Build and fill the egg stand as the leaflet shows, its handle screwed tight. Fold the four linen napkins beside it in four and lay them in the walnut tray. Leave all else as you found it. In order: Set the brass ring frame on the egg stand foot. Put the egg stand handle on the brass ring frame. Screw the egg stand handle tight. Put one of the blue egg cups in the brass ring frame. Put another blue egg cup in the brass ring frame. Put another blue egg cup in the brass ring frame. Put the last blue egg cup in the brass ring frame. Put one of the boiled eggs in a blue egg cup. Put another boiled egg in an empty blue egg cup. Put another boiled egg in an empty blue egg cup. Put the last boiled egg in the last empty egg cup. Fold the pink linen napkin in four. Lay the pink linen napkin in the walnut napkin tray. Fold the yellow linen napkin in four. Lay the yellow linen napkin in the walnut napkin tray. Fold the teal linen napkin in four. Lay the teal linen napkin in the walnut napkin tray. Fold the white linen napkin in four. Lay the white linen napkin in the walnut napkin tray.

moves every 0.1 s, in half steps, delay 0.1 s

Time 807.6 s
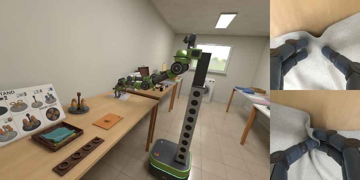C515 R477639691499600500600501494000t500495641i512507643m488507644e577564666 L461638645500600500431500572022t500520646i512481647m488481647e545576584

R501496498i500489495m500487494
hold
Rt500514493i500488495
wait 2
Rm500486494
hold
R507498497 Li500501500
R508498498
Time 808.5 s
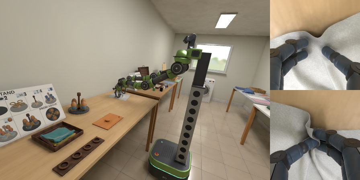C515 R477639691499600500600501494000t500495641i512507644m488508645e576561666 L461638645500600500431500572022t500520645i512481647m488481647e545576584

Rt500515492
Ri500487494
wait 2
L504498498
L502494497t500504500i500496500m500497500
L498490496
L493488496t500505500i500495500m500496500
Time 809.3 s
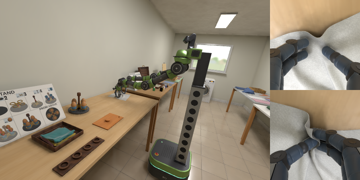C515 R477639691499600500600501494000t500495641i512507644m488508645e576563666 L461638645500600500431500572023t500521646i512481647m488481647e546576584

L496486495i500496500m500496500
L502490494t500503500i500496500m500496500
L506492492t500504500i500495500m500495500
L508496491
L508498491t500505500i500495500m500494500
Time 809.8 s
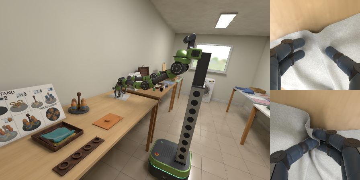C515 R477639691499600500600501494000t500495641i512507644m488508645e576563666 L460636644500600500431500572035t500527646i512474647m488475647e545576584

L509498494m500496500
L509500494t500505500i500495500m500495500
L506500494
L505502496
L504504498
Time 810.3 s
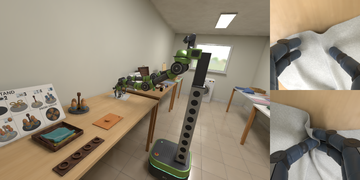C515 R477639691499600500600501494000t500495641i512507644m488508645e576563666 L462636643500600500431500572048t500533646i512468647m488468647e547578583

L504506498
L503508499
L503506499
L503504499
hold
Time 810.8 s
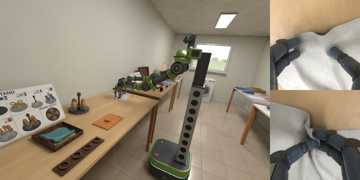C515 R477639691499600500600501494000t500495641i512507644m488508645e576563666 L462638643500600500431501572050t500534646i512467647m488467647e547579583

hold
L503500499
Lt500499500
L500500500t500494499i500505499m500505499
L499500502t500487497i500510498m500510498
L498500503t500479494i500517496m500517496
L498500503t500477492i500519495m500519495
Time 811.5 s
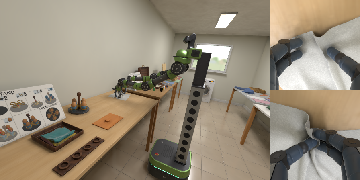C515 R477639691499600500600501494000t500495641i512507644m488508645e576563666 L462638643500600500431501572036t500526644i512473645m488473645e546578583

L497498505t500482494i500516496m500516496
L497496505t500492498i500509499m500509499
Lt500515508i500490505m500490505
L498498503t500515508i500490505m500490505
L498498503
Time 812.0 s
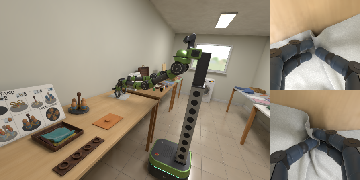C515 R477639691499600500600501494000t500495641i512507644m488508645e576563666 L460638644500600500431501572012t500514642i512485645m488485645e545576584

L498498503m500497501
L501500503t500503501i500498501
hold
hold
Lt500503500
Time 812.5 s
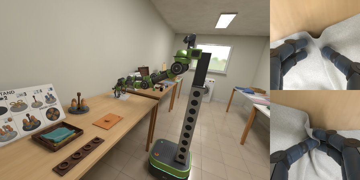C515 R477639691499600500600501494000t500495641i512507644m488508645e576563666 L460638645500600500431500572025t500521645i512479647m488480646e544574585

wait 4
L503500499502500501500t500500501
L503502499
L504504498500500500500t500499500
L502504497t500494500i500505500m500505500
L499504497
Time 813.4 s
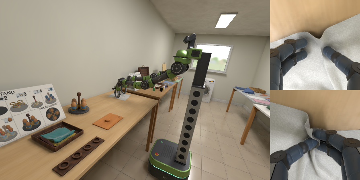C515 R477639691499600500600501494000t500495641i512507644m488508645e576563666 L460638645500600500431500572026t500522646i512479647m488480646e544574585

Li500505500
L497504498499500497500t500495500i500505500m500505500
L497504498t500495500i500505500m500505500
L497504498t500495500i500505500m500505500
L497504498498500499500t500495500i500505500m500505500
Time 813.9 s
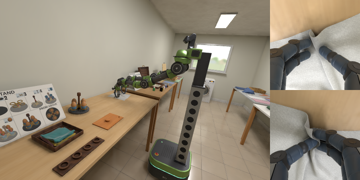C515 R477639691499600500600501494000t500495641i512507644m488508645e576563666 L459638646501600500431501572011t500514645i512486647m488487647e542572585

L497504498497500498500t500496500i500505500m500505500
L497504498t500496500i500505500m500505500
L498504496497500498500t500496500i500505500m500505500
Lt500496501i500505500m500505500
L499504494t500496501i500505500m500505500
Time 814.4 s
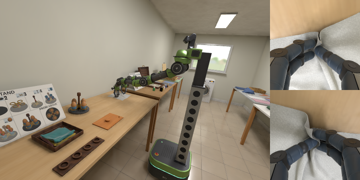C515 R477639691499600500600501494000t500495641i512507644m488508645e576563666 L457638646502600498431503572000t500508645i512492647m488493647e540567587

L501506496498500499500t500501500i500506500m500506500
L502506494t500498499i500505499m500504499
Lt500489495i500510496m500510496
Lt500479490i500515492m500515492
Lt500473485i500520489m500520489
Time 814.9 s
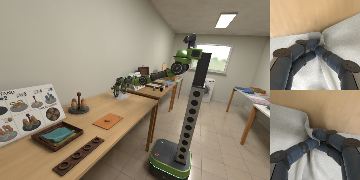C515 R477639691499600500600501494000t500495641i512507644m488508645e576563666 L456638646502600497431503572000t500508646i512495648m488496648e538564588

Li500520489
Lt500475485
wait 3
R504496498
R504494498 L505502496
R504490498 L505498496
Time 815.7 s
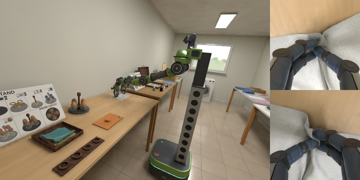C515 R477639691499600500600501494000t500495641i512507644m488508645e576563666 L456638646502600497431503572000t500506645i512495647m488497647e538564588

R506486499 L505492496500502500500
R507482497 L505486496502502501500
R506478499 L505482496
R507476497 L505478496503502502500
R506478499 L504476498
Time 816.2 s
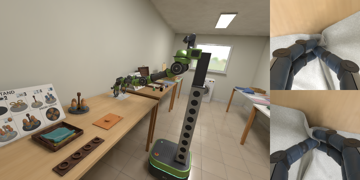C515 R477636691499600500600501494000t500495641i512507644m488508645e577565665 L456637646502600498432503573000t500506645i512495647m488497647e539566587

R506480499 L504478498503502502500
R504482501500498500500 L503482499
R506486499 L503486499
R506490499 L503490499
R504494498
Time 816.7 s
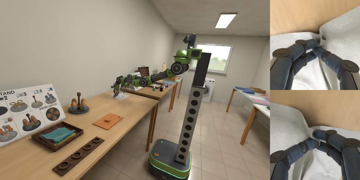C515 R477633692499600500600501495000t500495641i512507644m488508645e578566665 L456633646501600499432501574000t500505645i512495647m488497647e540569586

hold
L504496498
hold
hold
hold
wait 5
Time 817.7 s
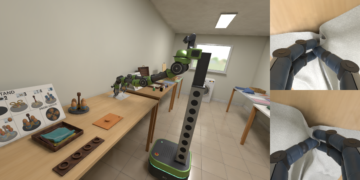C515 R477632691499600500600501495000t500495641i512506644m488508645e578566665 L456632646501600499432501574000t500505645i512495647m488497647e540569586

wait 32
R506494499 L504494498
R506486499e494478501 L504486498e496482502
R506472499e493462503 L504472498e496468502
R504456498e493444503 L504456498e496450502
R504442498e494438501 L504442498e496442502
R506432499e494438501 L504434498e496440502
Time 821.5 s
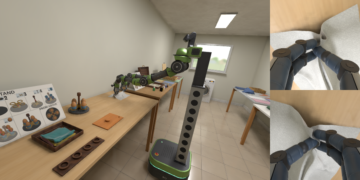C515 R477628691499600500600501495000t500495641i512506644m488508645e578563665 L456628646501600499432501574000t500505645i512495647m488497647e541566586

R506436499e494438501 L504436498e496438502
R506438499e494438501 L503438499e496438502
R506446499e494436501 L503446499e495438504
R504446498e494436501 L503446499e495438504
R504446498e493436503 L504446498e496440502
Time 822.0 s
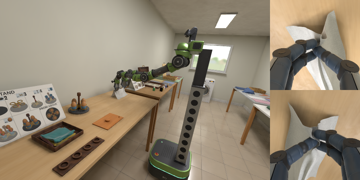C515 R477615691499600500600501495000t500495641i512506644m488508645e578552665 L456615646501600500432501574000t500505645i512495647m488497647e541555586

R504446498e493436503 L504446498e496440502
R506446499e493436503 L504448498e496440502
R506444499e493436503 L504446498e496438502
R506444499e493436503 L504444498e496438502
R506446499e493434503 L504444498e496438502
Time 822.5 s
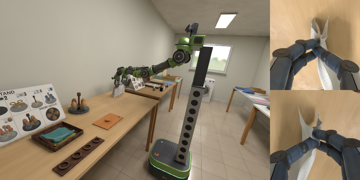C515 R477604691499600500600501495000t500495641i512506644m488508645e578541665 L456604646501600500432501574000t500505645i512495647m488497647e541544586

R506446499e493434503 L504446498e495436504
R504448498e493432503 L504448498e493436503
R504454498e492432502 L504454498e493434503
R504466498e492442502 L504466498e493446503
hold
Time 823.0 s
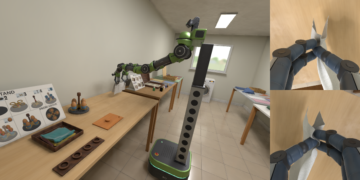C515 R477593691499600500600501495000t500495641i512506644m488508645e578530665 L456594646501600499433501574000t500505645i512495647m488497647e541532586

hold
hold
L503496499
hold
hold
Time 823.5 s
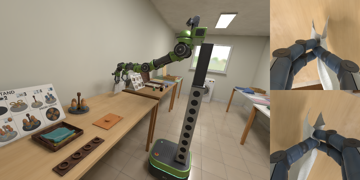C515 R477592691499600500600501495000t500495641i512506644m488508645e578527665 L456593646501600499432501574000t500505645i512495647m488497647e541529586

hold
hold
hold
hold
hold
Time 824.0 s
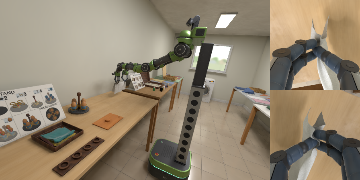C515 R477592691499600500600501495000t500495641i512506644m488508645e578527665 L456592646501600499432501574000t500505645i512495647m488497647e541529586

hold
hold
hold
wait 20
R508498498 L507498497
R509498497 L508498496
